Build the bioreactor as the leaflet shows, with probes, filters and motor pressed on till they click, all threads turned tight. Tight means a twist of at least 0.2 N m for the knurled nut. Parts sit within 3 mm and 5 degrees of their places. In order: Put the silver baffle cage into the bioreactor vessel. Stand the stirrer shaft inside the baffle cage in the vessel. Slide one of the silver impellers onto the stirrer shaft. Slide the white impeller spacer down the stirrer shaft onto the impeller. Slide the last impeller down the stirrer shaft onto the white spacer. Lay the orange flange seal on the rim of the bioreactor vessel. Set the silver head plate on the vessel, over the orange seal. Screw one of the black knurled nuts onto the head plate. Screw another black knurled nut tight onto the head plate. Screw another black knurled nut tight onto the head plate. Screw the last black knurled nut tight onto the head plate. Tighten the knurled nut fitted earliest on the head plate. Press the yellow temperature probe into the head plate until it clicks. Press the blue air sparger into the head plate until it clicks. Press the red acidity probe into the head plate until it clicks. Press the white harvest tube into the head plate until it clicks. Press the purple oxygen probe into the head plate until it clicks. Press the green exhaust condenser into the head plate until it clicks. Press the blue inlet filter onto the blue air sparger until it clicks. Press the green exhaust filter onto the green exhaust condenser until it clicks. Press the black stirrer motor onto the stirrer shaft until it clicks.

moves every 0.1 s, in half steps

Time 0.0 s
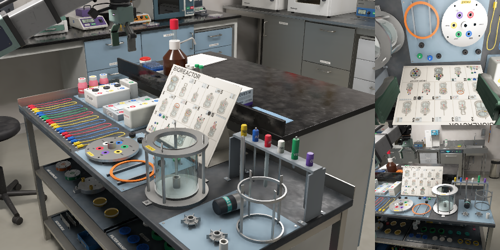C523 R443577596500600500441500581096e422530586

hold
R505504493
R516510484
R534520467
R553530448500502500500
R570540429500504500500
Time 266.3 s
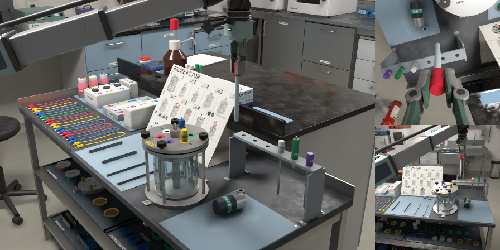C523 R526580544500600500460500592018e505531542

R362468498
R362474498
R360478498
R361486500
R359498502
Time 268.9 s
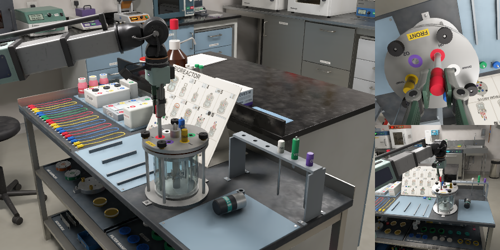C523 R473614545500600500460500592018e448559543

R500594500
R500574500
R500554500
R500540500
R500532500
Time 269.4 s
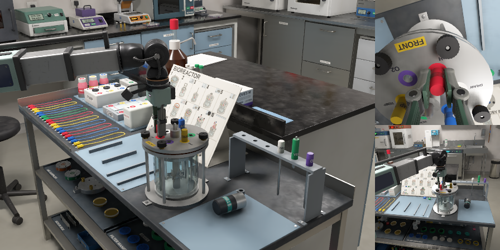C523 R473627545500600500460500592018e448572543

R500528500
R500522500
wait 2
R500514500
R500506500500500500511
R500504500
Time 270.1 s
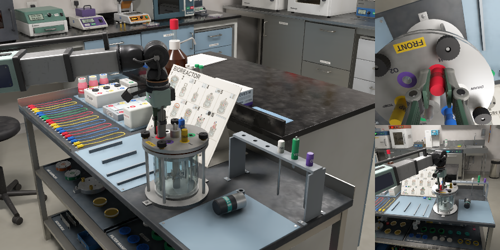C523 R473628545500600500460500592018e448573543

hold
hold
hold
hold
hold
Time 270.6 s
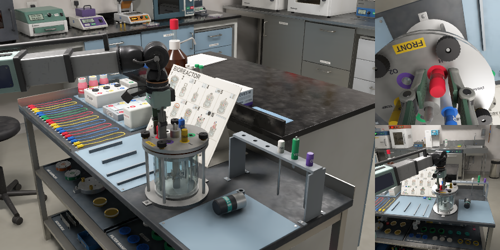C523 R473628545501600500460500592029e448573543

R500484500
R500464500
R504434499
R514412498500502500500
R544406496500512500500
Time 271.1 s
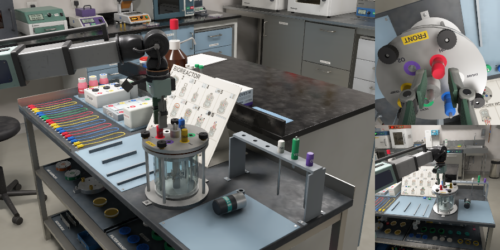C523 R474618545501600500461501592029e448566543

R579412490500522500500
R611432488500528500500
R631452483500532502500
R641468481500532500500
R645482481500532500503
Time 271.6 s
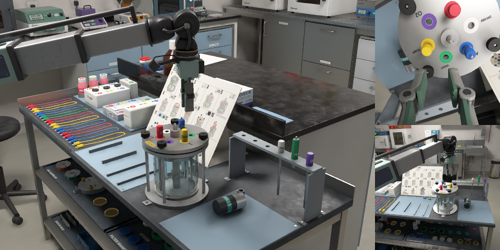C523 R497606542500600500479500598029e469554541

R647492483500532500500
R647500483500532500500
R647508483500532500500
R645514483500532500500
R645522483500532498500
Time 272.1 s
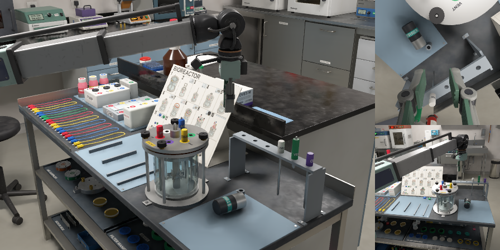C523 R526607539500600500501500600032e498553538

R643530483500532498500
R641538483500532498500
R637546484500532500500
R623554484500530500500
R605560487500524500500
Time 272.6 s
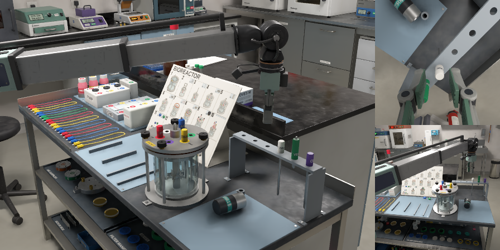C523 R553615535499600500523500597032e526560535

R575554491500516498500
R549546493
R526530496
hold
hold
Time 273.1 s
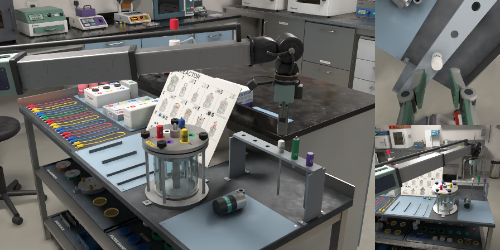C523 R561622534500600500528500596032e536567534

hold
R500516500
R498534500
R498556498502502502500
R500570498
R500568498
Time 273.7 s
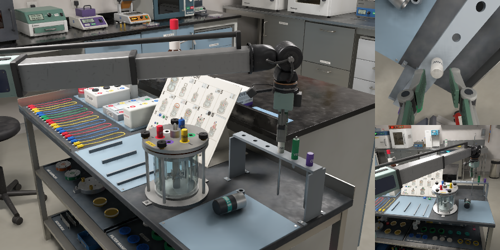C523 R561628534500600500528500596032e536573534

R500556500500500500500
R500536500
hold
R500506500
R500500500500500500468
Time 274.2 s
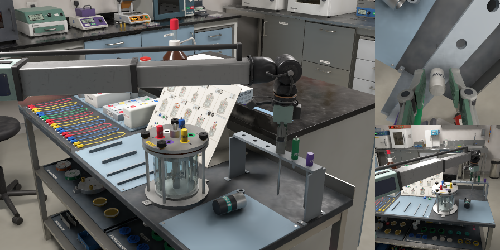C523 R561637534500600500528500596032e536580534

hold
R500500500
hold
hold
hold
R500484500
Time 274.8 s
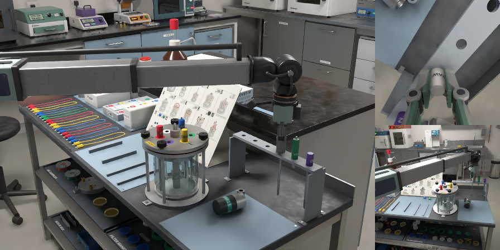C523 R561637534500600500528500596018e536580534

R500464500
R500434500
R500408500
R500384500
R500366500
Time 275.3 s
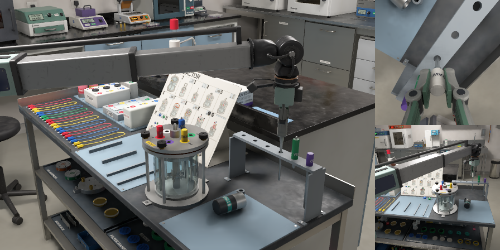C523 R561621534500600500528500596018e536569534

R498360500
R498360500
R494372501
R486384502
R459398508
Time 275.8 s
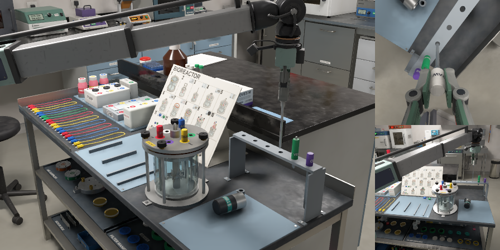C523 R560597534500600500528500596018e536545534

R427408515
R396420523
R379434528
R369448529
R365460532
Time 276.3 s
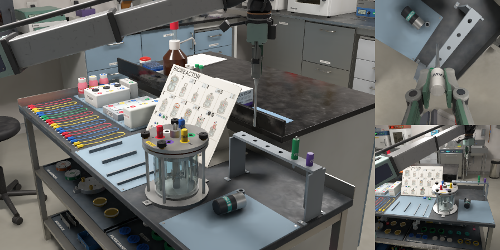C523 R539581539500600500529500596018e517531537

R361466532
R360472535
R360478535
R358484535
R358492537
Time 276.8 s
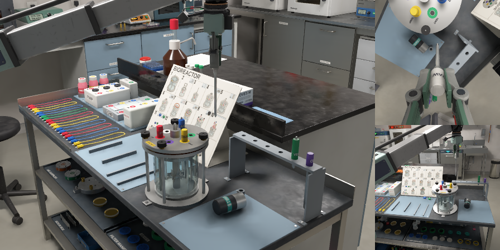C523 R511576546500600500528500596018e490527543

R358498537
R360512537
R366528538
R384546535
R405558530
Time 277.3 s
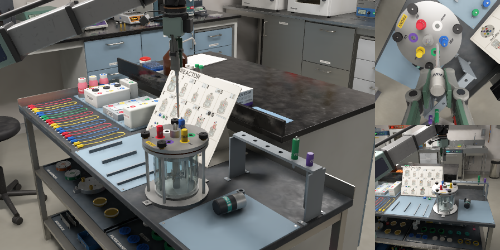C523 R484580553500600500529500596018e463530549

R434558522
R460550514
R479532507
hold
hold
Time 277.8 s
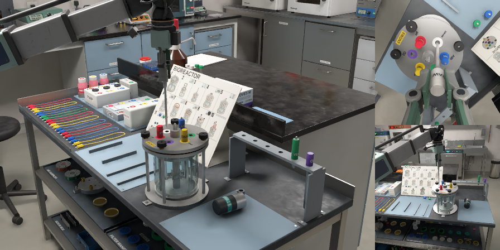C523 R477588555500600500528500596018e454538552

hold
hold
R502512500
R502522500
R502530500
R502534500
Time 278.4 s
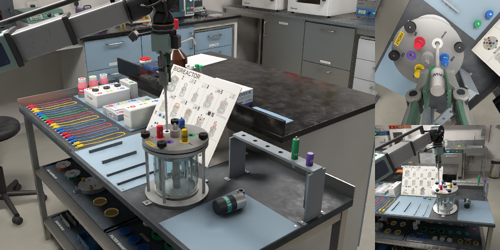C523 R478591555500600500528500596018e454541552

R500540500
R500550500
R500568500
R500584500
R500600500
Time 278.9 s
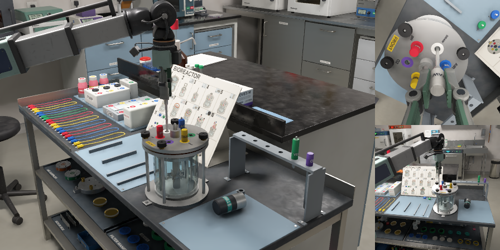C523 R478602555500600500528500596018e454550552

R500606500
R500604500
R500596500
R500578500
R500560500
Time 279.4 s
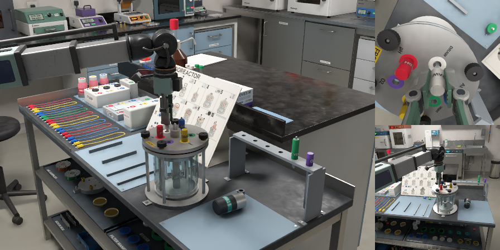C523 R478623555500600500528500596018e453567552

R498544500
R500534500
R500530500
R500524500
R502522500
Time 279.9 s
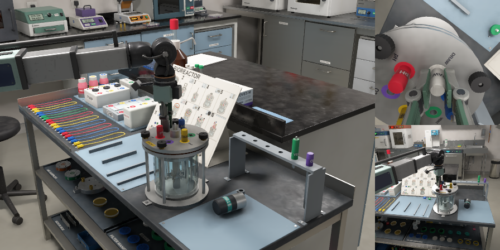C523 R477628555500600500528500596018e453573552

hold
hold
R502514500
R502508500500500502511
R502506500
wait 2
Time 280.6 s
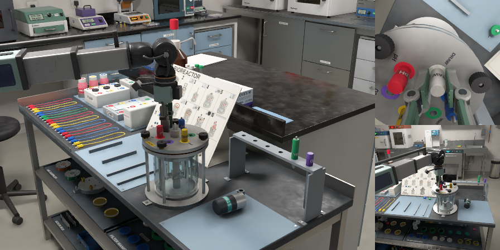C523 R478628555499600500529500596028e453573552

hold
hold
hold
hold
R500484500
R500468500
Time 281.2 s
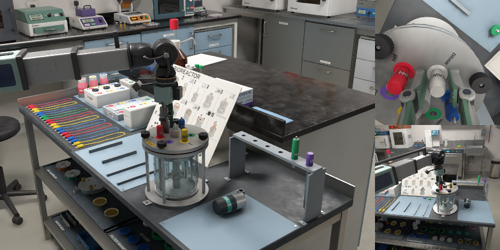C523 R478628555499600500528500596029e453573552

R500444500
R500428500
R500430500
R500442500
R500466500
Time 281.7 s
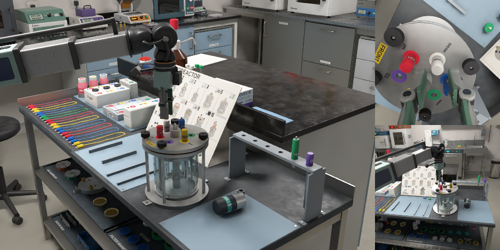C523 R478616555499600500528500596029e454563552

hold
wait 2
R500500500
hold
B500496500
B500485500
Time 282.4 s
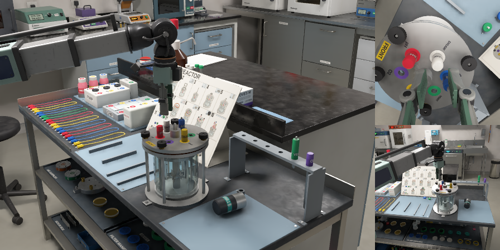C523 R478614555499600500528500596029e454561551

B500469500
B500454500
B500444500
B500441500
R500500500 B499445500
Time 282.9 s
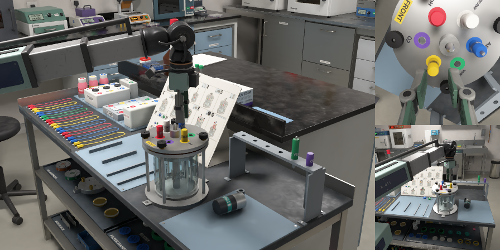C523 R491614537499600500528500596029e467561533

B499455500
B500469500
B501486500
hold
hold
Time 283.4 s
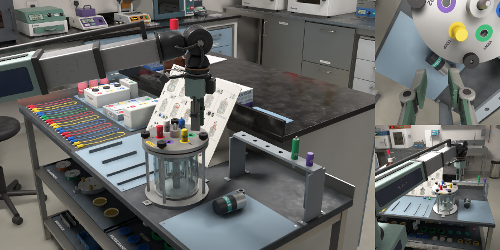C523 R500614525499600500528500596029e476561522

hold
hold
hold
hold
R516500498500498500500
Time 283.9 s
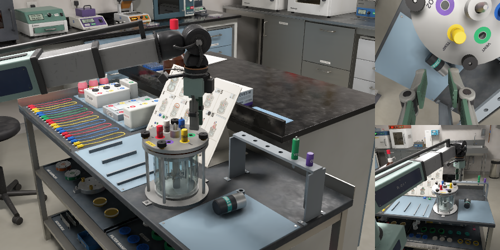C523 R499614526499600500528500596029e475561522

R534500495500496500500
R561498489500488500500
R587496485500480500500
R611494482500472500500
R628492479500466500500
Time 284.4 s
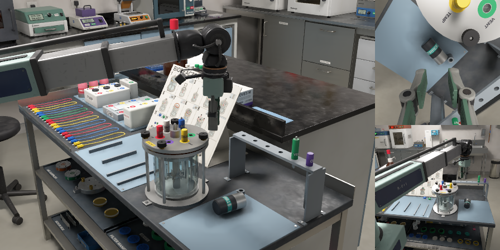C523 R514613523499600500518500598029e487560521

R636492478500464500500
R640492476500462498503
R640492476500462498500
R642494475500462498500
R642498475500462498500
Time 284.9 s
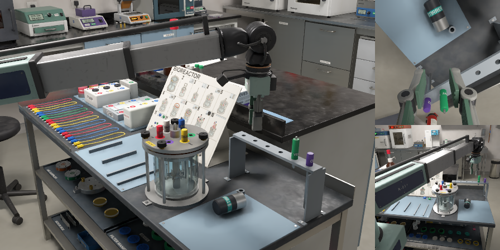C523 R539612519499600500494500600032e515558517

R642504475500462498500
R640514476500462498500
R634524478500462500500
R620538480500466500500
R601548485500470500500
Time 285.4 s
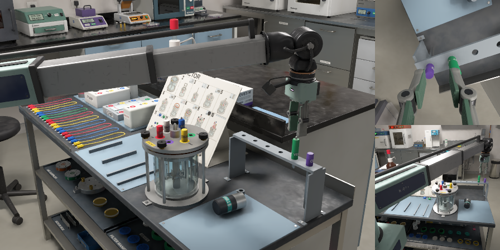C523 R568616514499600500467500594032e542561513

R571548488500480498500
R546544493
R524530497
hold
hold
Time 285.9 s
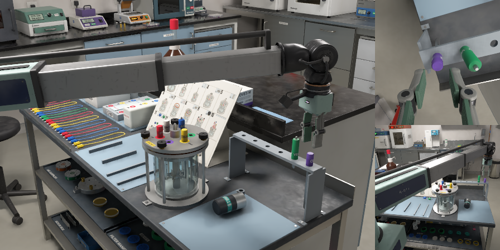C523 R576622513500600500460500592032e551567512

R500500498500500500500
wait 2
R500516500
R500532500
R500554502
R500566500
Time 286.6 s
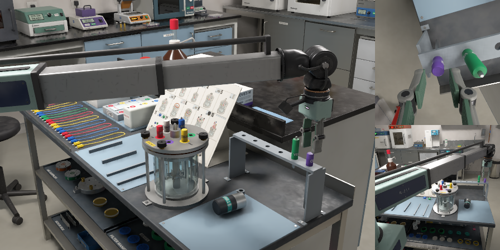C523 R576628513500600500460500592032e551571512

R500566500
R500556500
R500536500
R500520500
hold
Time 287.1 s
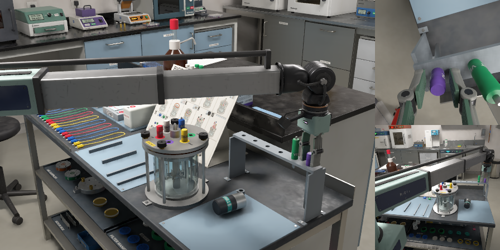C523 R576637513500600500460500592032e551580512

R500500500500500500469
hold
hold
hold
hold
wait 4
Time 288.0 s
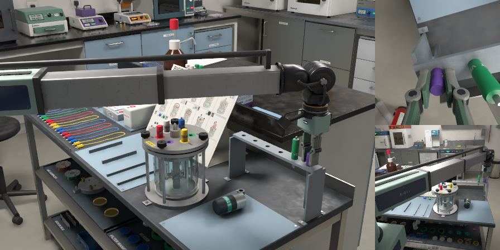C523 R576636513500600500460500592018e551580512

hold
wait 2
R500484500
R500466500
R500434500
R500408500
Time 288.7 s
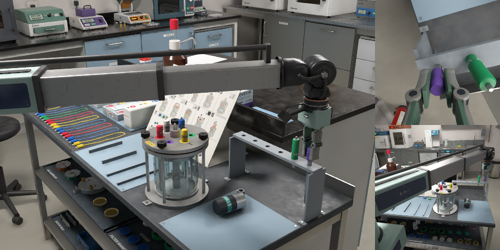C523 R576631513500600500460500592018e551576512

R500382500
R500366500
R500360500
R498364500
R494376501
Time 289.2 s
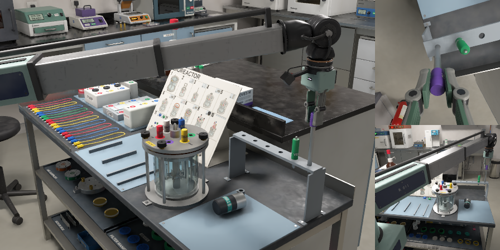C523 R576605513500600500460500592018e551554512

R482390503
R453402507
R421414514
R389428518
R374442522
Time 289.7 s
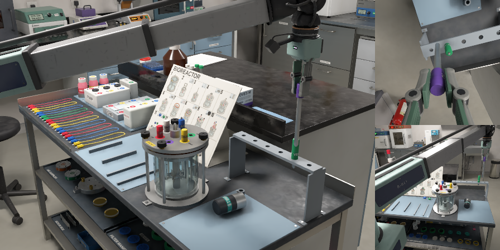C523 R564586515500600500460500592018e542536513

R364456524
R362464526
R358468527
R358472527
R359476529
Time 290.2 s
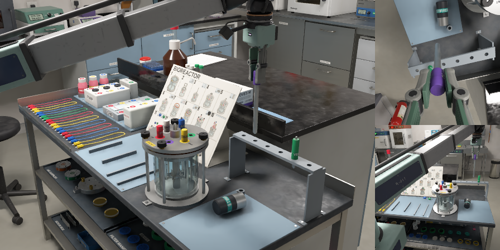C523 R539580520500600500460500592018e515530517

R357480529
R357484531
R357488531
R357494533
R358502537
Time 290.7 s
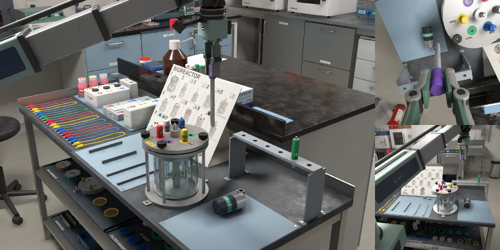C523 R508577526500600500460500592018e487528523

R360514539
R366528538
R382546537
R404556534
R433556526
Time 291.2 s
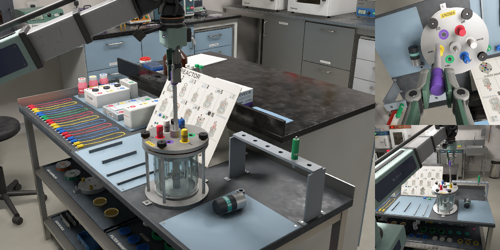C523 R483584534500600500460500592018e462534529

R458548518
R479530509
hold
R498504502
hold
hold
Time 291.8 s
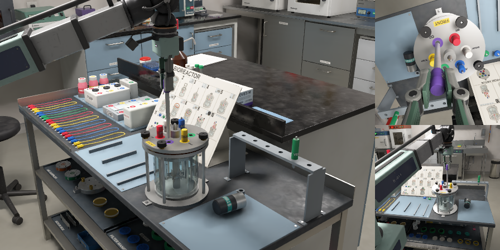C523 R480589536500600500460500592018e456540530

R500512500
R500524500
R500534500
R500540500
R498552500
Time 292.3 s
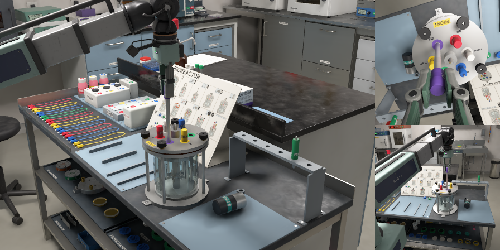C523 R480595536500600500460500592018e456544530

R498568500
R500590502
R500606502
R500614500
R500612500
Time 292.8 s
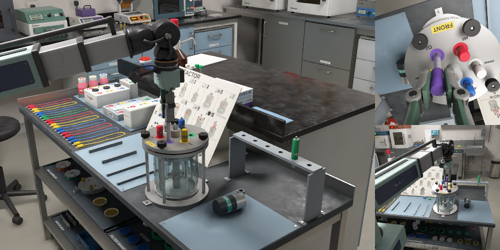C523 R480611536500600500460500592018e456559530

R500594500
R500574500
R500552500
R498540500
R500532500
